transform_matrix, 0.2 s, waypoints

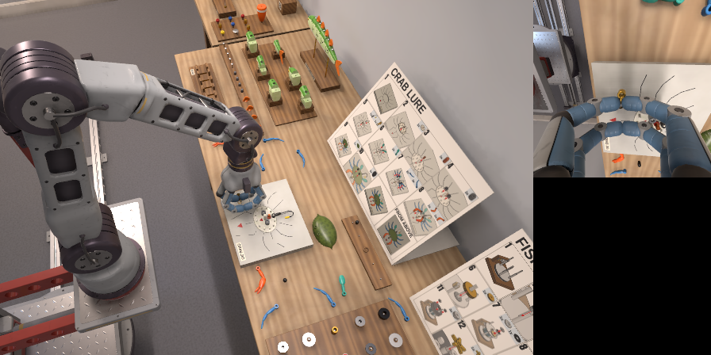R 684 14 44, -7 -14 -99, 100 3 -7, 1, tips 18 -9 130, 18 8 131, -18 6 130, -18 -6 130. Camera 577 -514 929, 18 55 -82, 95 -30 1
matrix: -0.043 0.997 -0.067 0.684 0.990 0.033 -0.138 0.014 -0.135 -0.072 -0.988 0.044; gripper: 0.001; thumb: 0.018 -0.009 0.130; index: 0.018 0.008 0.131; middle: -0.018 0.006 0.130; ring: -0.018 -0.006 0.130

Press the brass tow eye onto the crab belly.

matrix: 0.419 0.900 -0.123 0.680 0.898 -0.431 -0.091 -0.004 -0.135 -0.072 -0.988 0.044; gripper: 0.000; thumb: 0.018 -0.006 0.128; index: 0.018 0.002 0.128; middle: -0.018 0.001 0.127; ring: -0.018 -0.001 0.127
